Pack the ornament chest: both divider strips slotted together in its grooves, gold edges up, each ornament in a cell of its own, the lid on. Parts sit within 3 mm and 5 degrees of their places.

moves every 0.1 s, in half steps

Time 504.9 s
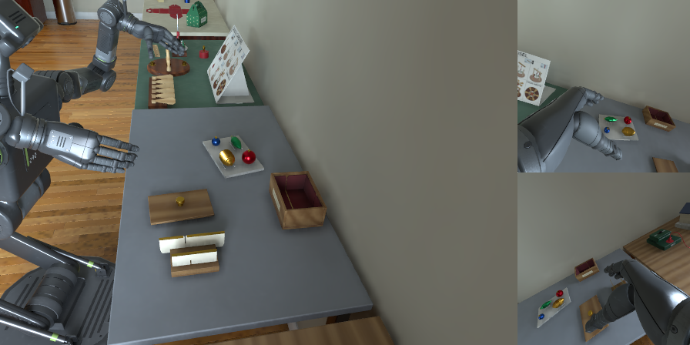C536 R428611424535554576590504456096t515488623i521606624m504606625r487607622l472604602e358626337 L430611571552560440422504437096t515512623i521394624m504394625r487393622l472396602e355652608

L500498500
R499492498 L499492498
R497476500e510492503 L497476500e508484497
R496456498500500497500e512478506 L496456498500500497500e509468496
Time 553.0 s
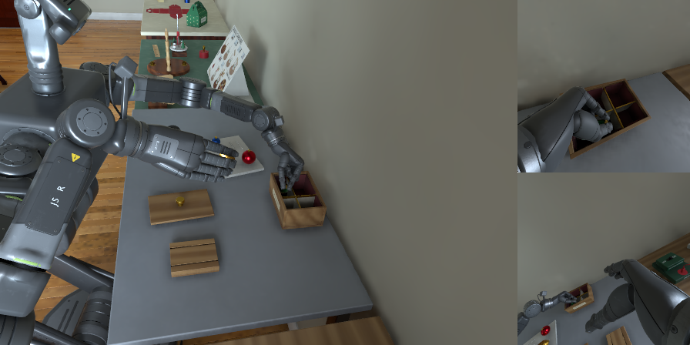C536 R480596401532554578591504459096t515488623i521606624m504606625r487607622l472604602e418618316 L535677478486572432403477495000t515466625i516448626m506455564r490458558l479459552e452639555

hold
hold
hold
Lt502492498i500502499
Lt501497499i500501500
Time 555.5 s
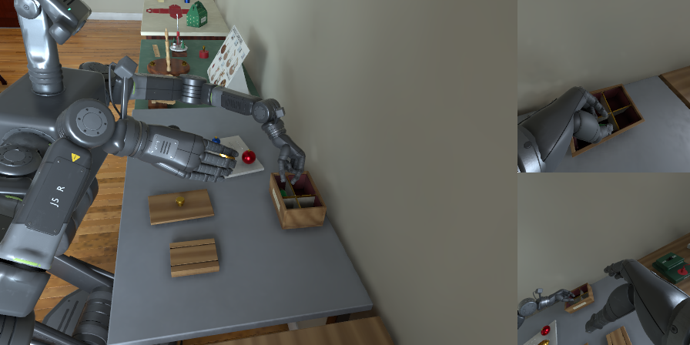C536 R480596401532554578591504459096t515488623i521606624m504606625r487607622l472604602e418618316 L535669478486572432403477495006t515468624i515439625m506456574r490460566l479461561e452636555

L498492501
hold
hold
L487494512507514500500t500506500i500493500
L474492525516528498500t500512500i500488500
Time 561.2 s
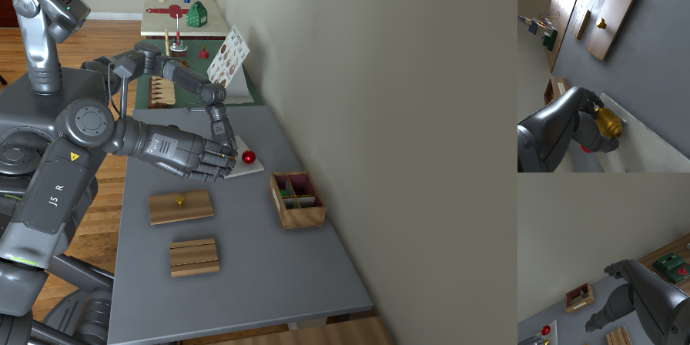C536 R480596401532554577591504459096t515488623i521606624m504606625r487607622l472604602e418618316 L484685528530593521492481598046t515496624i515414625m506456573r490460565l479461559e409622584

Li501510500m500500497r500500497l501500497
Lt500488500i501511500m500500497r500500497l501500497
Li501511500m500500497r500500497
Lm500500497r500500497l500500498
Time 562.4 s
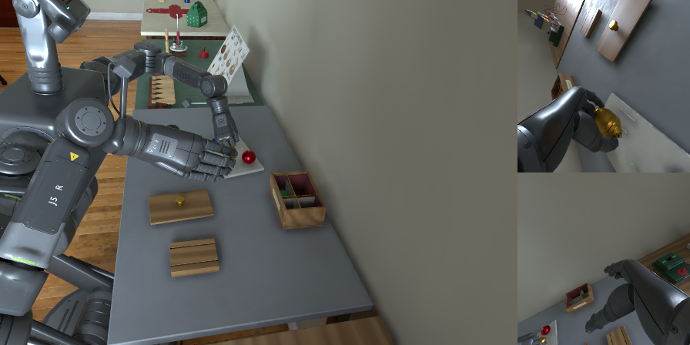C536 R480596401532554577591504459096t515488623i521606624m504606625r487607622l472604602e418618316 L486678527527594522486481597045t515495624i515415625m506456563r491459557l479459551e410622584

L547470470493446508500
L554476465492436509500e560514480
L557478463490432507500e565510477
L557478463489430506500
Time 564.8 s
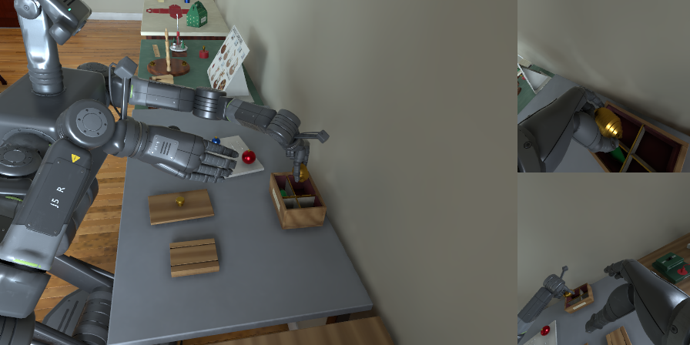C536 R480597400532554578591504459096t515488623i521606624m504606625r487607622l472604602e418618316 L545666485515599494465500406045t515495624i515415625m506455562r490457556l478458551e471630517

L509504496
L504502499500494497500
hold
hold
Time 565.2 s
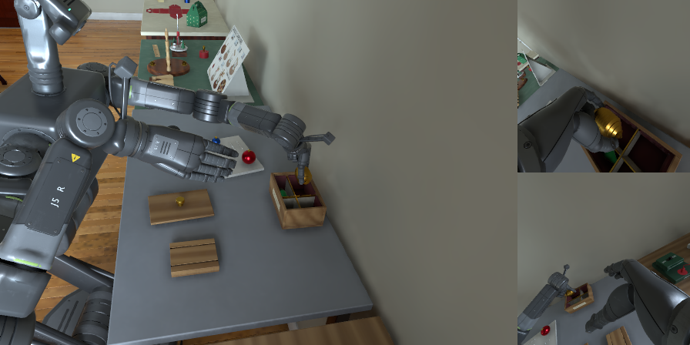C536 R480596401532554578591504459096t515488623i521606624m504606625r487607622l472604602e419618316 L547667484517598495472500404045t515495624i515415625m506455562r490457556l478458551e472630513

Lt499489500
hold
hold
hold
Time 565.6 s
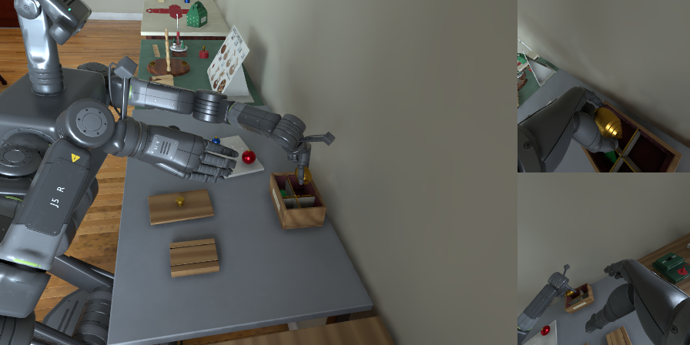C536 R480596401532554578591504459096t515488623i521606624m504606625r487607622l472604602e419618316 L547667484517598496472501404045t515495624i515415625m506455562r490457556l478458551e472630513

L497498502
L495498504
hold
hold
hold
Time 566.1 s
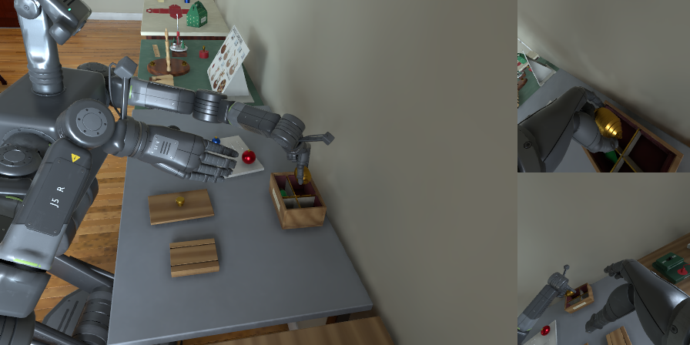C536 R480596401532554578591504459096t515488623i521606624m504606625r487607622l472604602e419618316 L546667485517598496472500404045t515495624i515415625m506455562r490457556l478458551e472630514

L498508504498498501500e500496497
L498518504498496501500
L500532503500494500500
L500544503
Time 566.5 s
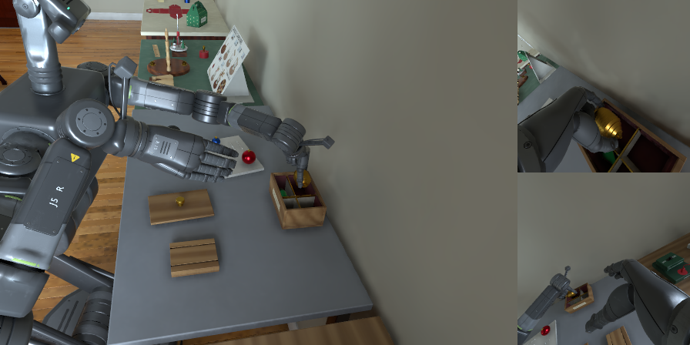C536 R480596401532554578591504459096t515488623i521606624m504606625r487607622l472604602e418617316 L546670485516599495474500403045t515495624i515415625m506455562r490457556l478458551e471631513

L498552501
L498554501
L498548501
L498538501
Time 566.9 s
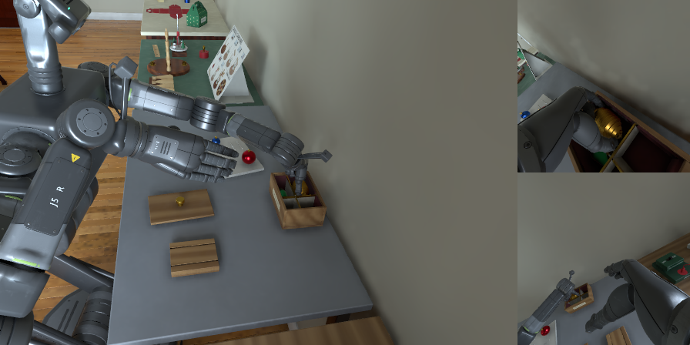C536 R480596401532554578591504459096t515488623i521606624m504606625r487607622l472604602e418617316 L547682485517599496475500403045t515495624i515415625m506455562r490457556l478458551e470636512

L497526502
L497516502t501489500
hold
hold
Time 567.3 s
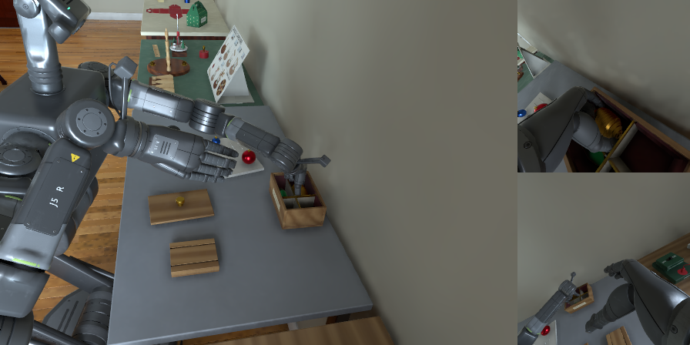C536 R480596401532554578591504459096t515488623i521606624m504606625r487607622l472604602e418617316 L546685485517599496475500403045t515495624i515415625m506455562r490457556l478458551e470638511

L498498501
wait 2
Lt500494500i500506500
Lt499500500i500501500
Lt500501500i500499500
Lt500502500i500498500
hold
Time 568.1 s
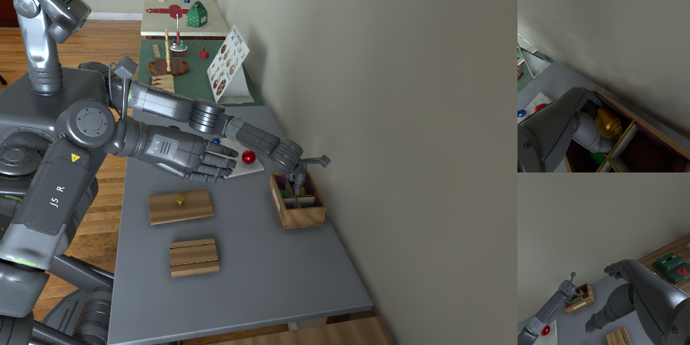C536 R480596401532554578591504459096t515488623i521606624m504606625r487607622l472604602e418617316 L546685485517599496475500403048t515496624i515413625m506455562r490457556l478458551e470638511

hold
hold
hold
L498490501
L498478501t500502500
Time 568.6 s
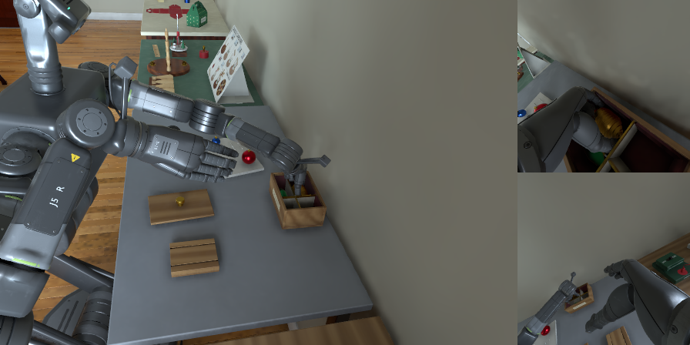C536 R480596401532554578591504459096t515488623i521606624m504606625r487607622l472604602e418617316 L546685485517599496475500403048t515497624i515412625m506455562r490457556l478458551e470638511

L498464501t501502500
L498452501
L498446504t501500500i500498500m500501503r500501502l500501501e508470507
L500444503
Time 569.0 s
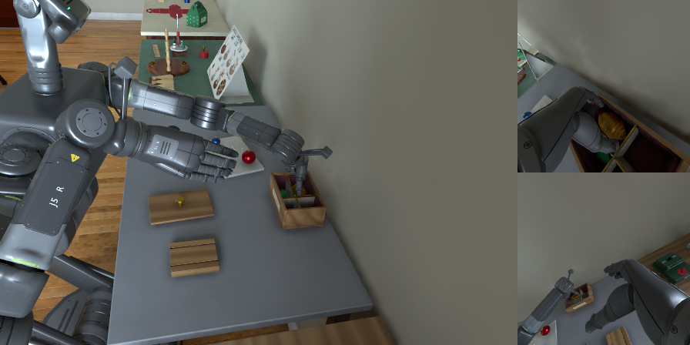C536 R480596401532554578591504459096t515488623i521606624m504606625r487607622l472604602e418617316 L546678485517598496475500403049t515498624i515412625m506455562r490457556l478458551e471634512

L497452502t500499500m500501505r500502503l500501501
L498462501t499498500m500500506r500503503l501501505
L498474501m500500506r500501506
L498486501m500500505l501501503
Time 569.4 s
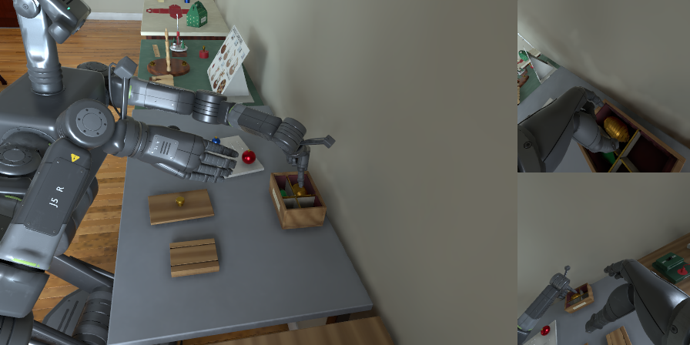C536 R480596401532554578591504459096t515488623i521606624m504606625r487607622l472604602e418617316 L547670485517599496475500403048t515497624i515410625m506456569r490461560l478460554e471630513

Lm500500504r500500503l500500502
Lr500500502l500500502
Lr500500502
L496498505t500498500i500503500r500499502l501501502
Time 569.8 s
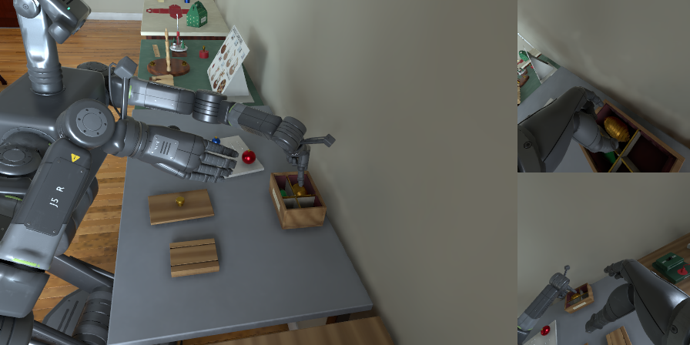C536 R480596401532554578591504459096t515488623i521606624m504606625r487607622l472604602e418617316 L546669485517599496475500403048t515496624i515410625m506456574r490460565l478460558e471630513

L482494519500508500500t500492500i500508500
L463490538500516503500t500489500i500512500r500500501
L444488559501526504500t500489500i500512500l500500501
L433484570501532504500t500490500i500512500
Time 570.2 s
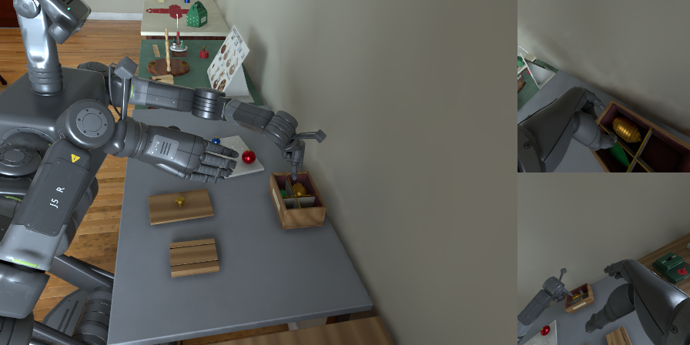C536 R480596401532554578591504459096t515488623i521606624m504606625r487607622l472604602e418617316 L541668491515599495466500406032t515486625i515422625m506456574r490460566l479461559e469632525

L423484577501538504500t500491500i500512500e450504630
L421484579501540504500t500491500i500511500e440496627
L420486580504540505500t501490500i500506500e430492620
L421488581504540505500t500499499i500503499e421492611
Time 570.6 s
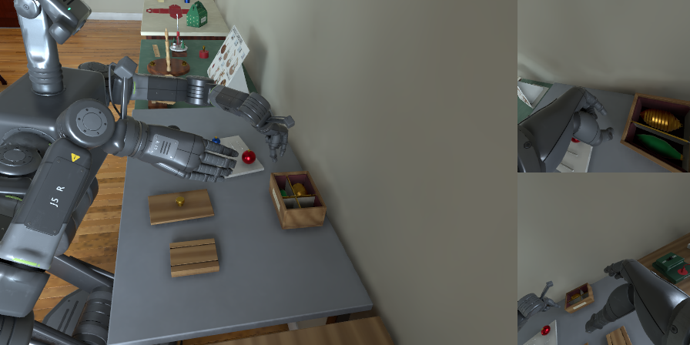C536 R480596401532554578591504459096t515488623i521606624m504606625r487607622l472604602e418618316 L528665504511599493446500416016t515476625i515434626m506456574r490460566l479461560e458633549

L421492581504540505500t501495498i501508498m500500498r500500498l500500498e410488607
L421496581504540505500t500497500i500501500m500500501r500500499l500499500e401484601
L420498580504538505500t500497500i500501500m500501500
L420500580504538505500t500494499i500504499m500500498r500499498l500500499
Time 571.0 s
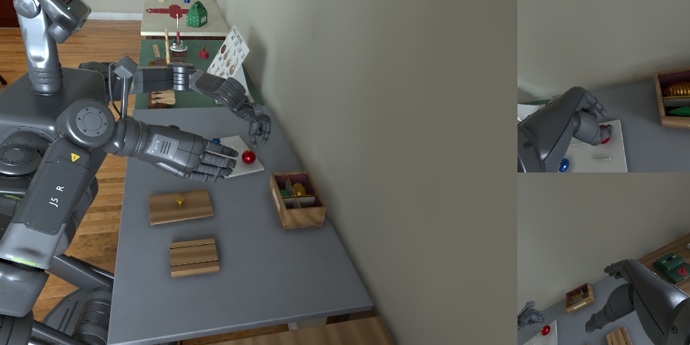C536 R480596401532554578591504459096t515488623i521606624m504606625r487607622l472604602e418618316 L511664522506600494423501436009t515471624i516438625m506457574r490460565l478461559e439630570

L421502579504538505500t500500501i500499500m500500501r500500501l500501500
L421504579504540505500t500499500i500499500m500500501r500500501
L421508579504540502500t500496499i500503499m500500499r500500499l501500499
L420512580504540502500t500501500i500498501m499500500r500500501l501500500
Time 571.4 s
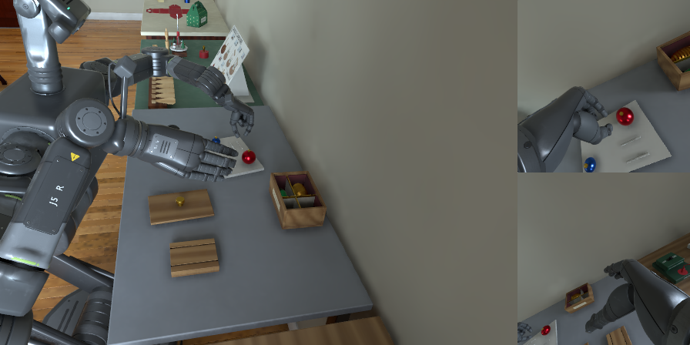C536 R480596401532554578591504459096t515488623i521606624m504606625r487607622l472604602e418618316 L496666537502600495409500459005t515468624i516440624m506457574r490460565l478461559e413622583

L420514580504538502500i499497501m500500501r500500501
L423516577504538502500l500500501
L430518570506536501500
L438518561506532501500e406446491
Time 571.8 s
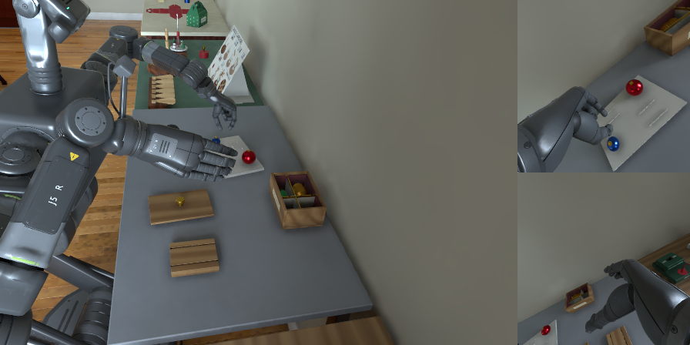C536 R480596401532554578591504459096t515488623i521606624m504606625r487607622l472604602e418618316 L482669551500600498402500480008t515470624i515437625m506457574r490460566l479461559e387608586

L455518546503522500500
L470514533501516502500
L485510516t500499500
L496506505
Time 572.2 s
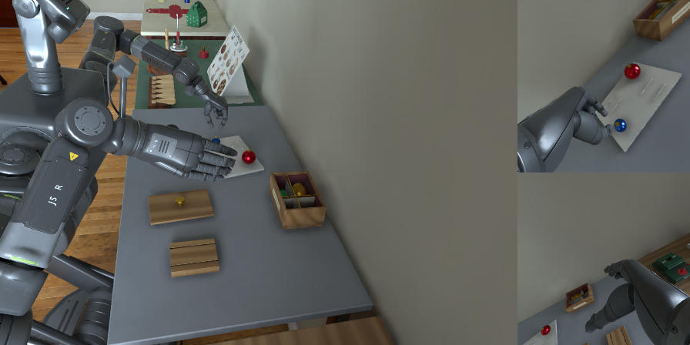C536 R480596401532554577591504459096t515488623i521606624m504606625r487607622l472604602e418618316 L474672559500600500400500495009t515470624i515437625m506457575r490460566l479461559e378603585

L501502502500500500500
L502500499
hold
hold
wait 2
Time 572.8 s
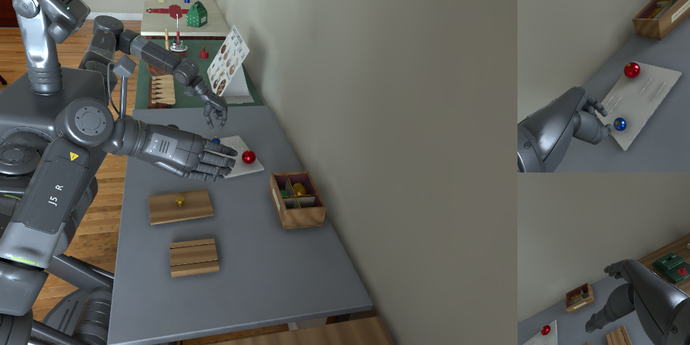C536 R480596401532554577591504459096t515488623i521606624m504606625r487607622l472604602e418618316 L473673560500600500400500495008t515469624i515437625m506457575r490460566l479461559e378603585

L505498496
hold
L505500496
hold
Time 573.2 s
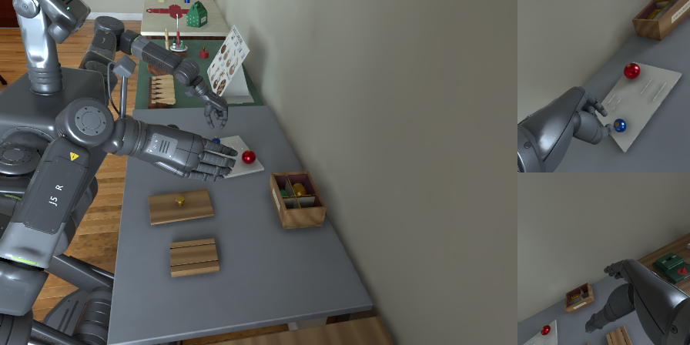C536 R480596401532554577591504459096t515488623i521606624m504606625r487607622l472604602e418618316 L474673559500600500400500495008t515469624i515437625m506457575r490460566l479461559e379603585

L502500499
hold
L500502500
L500512497
L500524497
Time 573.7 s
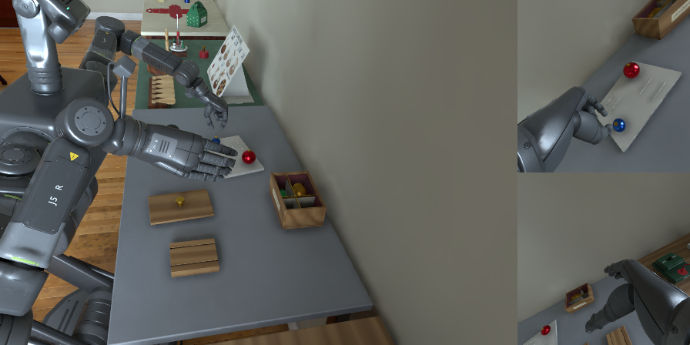C536 R480596401532554577591504459096t515488623i521606624m504606625r487607622l472604602e418618316 L474674559500600500400500495008t515469624i515437625m506457575r490460566l479461559e379603585

L502532496
L502536496
L500534497
L500528497
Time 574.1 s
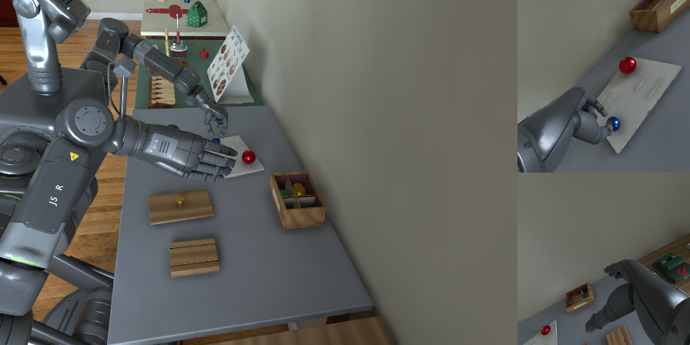C536 R480596401532554577591504459096t515488623i521606624m504606625r487607622l472604602e418618316 L474681559500600500400500495008t515469624i515437625m506457575r490460566l479461559e381605585

L502520499
L502512499
hold
hold
hold
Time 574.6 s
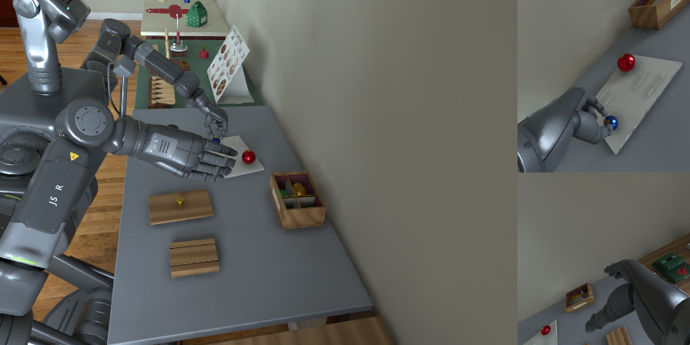C536 R480596401532554577591504459096t515488623i521606624m504606625r487607622l472604602e418618316 L474683559500600500400500495008t515469624i515437625m506457575r490460566l479461559e382605586

Lt500497500i501503500
Lt500496500i501504500
Lt500496500i501505500
Lt500502500i500504500
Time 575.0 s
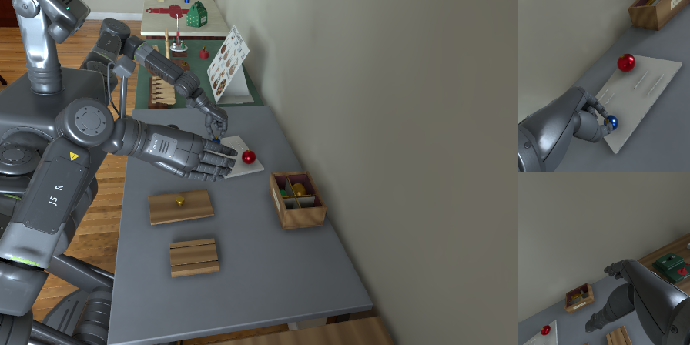C536 R480596401532554577591504459096t515488623i521606624m504606625r487607622l472604602e418618316 L474683559500600500400500495003t515467624i516441626m506457575r490460566l479461559e382605586

Lt499500500i500501500
Lt500495499i500503499m500500499r500500499l500500499
Lt500493498i500504498m500500497r500500497l500500498
Li501505498l501500497
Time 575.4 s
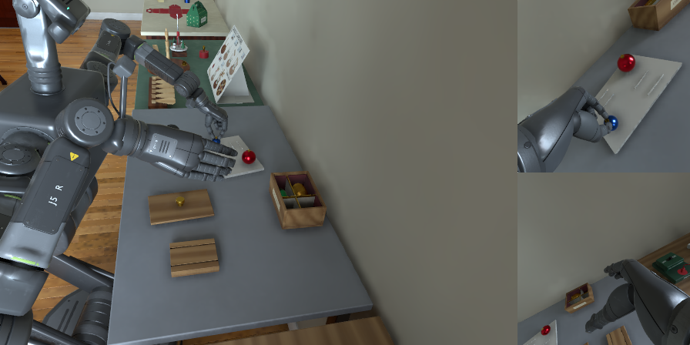C536 R480596401532554577591504459096t515488623i521606624m504606625r487607622l472604602e418618316 L474683559500600500400500495000t515465624i516444624m507456573r490460564l479461558e382605586

Lm500500497r500500497
Lm500500497r500500497l501499497
Lm500500497
Lm500500497r500499498
Lm500500497r500499498l500499499
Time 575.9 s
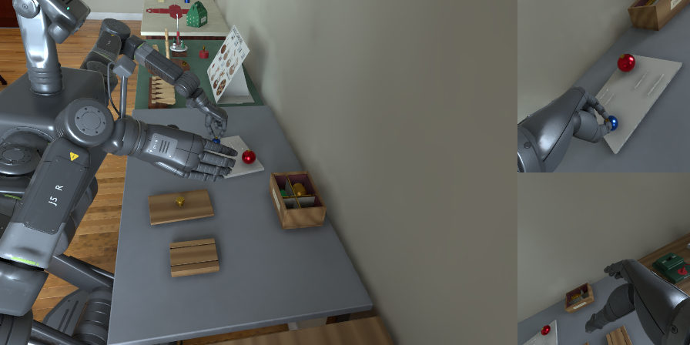C536 R480596401532554577591504459096t515488623i521606624m504606625r487607622l472604602e418618316 L474683559500600500400500495000t515465623i517444624m507456569r490460561l479460555e382605586

hold
L502498499
hold
L502496499
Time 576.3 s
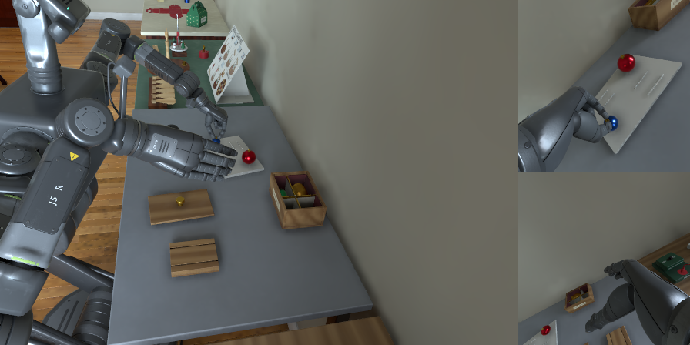C536 R480596401532554577591504459096t515488623i521606624m504606625r487607622l472604602e418618316 L474683559500600500400500495000t515464623i517444624m507456567r490459559l479459554e382605586

hold
L500494500
hold
hold
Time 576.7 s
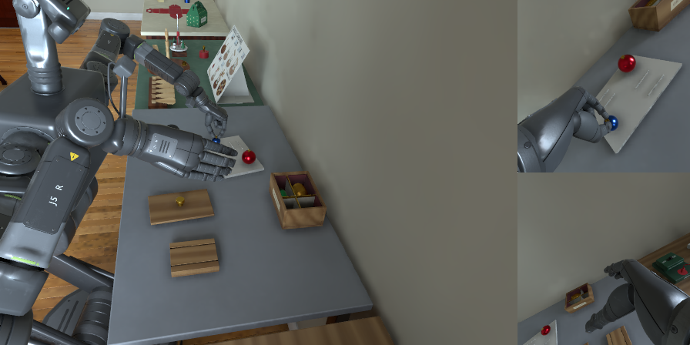C536 R480596401532554577591504459096t515488623i521606624m504606625r487607622l472604602e418618316 L474682559500600500400500495000t515464623i517444624m507456567r490459559l479459554e382605586

Lt501496499r499499499
hold
hold
L502490496500502500500
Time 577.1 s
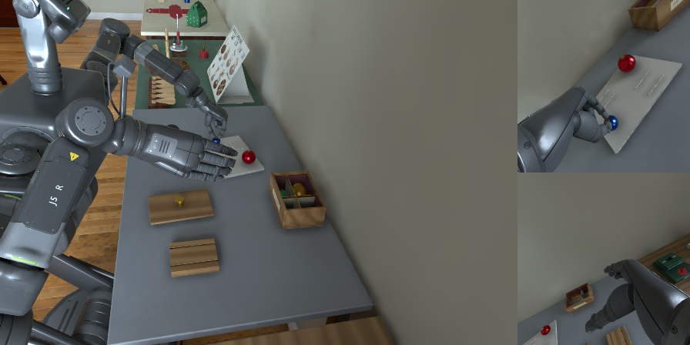C536 R480596401532554577591504459096t515488623i521606624m504606625r487607622l472604602e418618316 L474682559500600500400500495000t515464623i517444624m507456567r490458559l479459554e382605586

L506478491
L516466478500506500500
L527462460500510500500
L542462439500516500500
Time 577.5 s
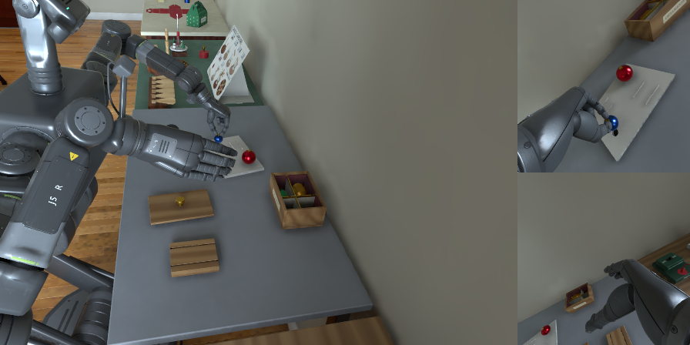C536 R480596401532554577591504459096t515488623i521606624m504606625r487607622l472604602e418618316 L477676553500600500400500500000t515464623i517444624m507456567r490458559l479459554e383606586

L553464421500520500500
L562466406500524500500
L566466401500526500500
L567468400500526500500
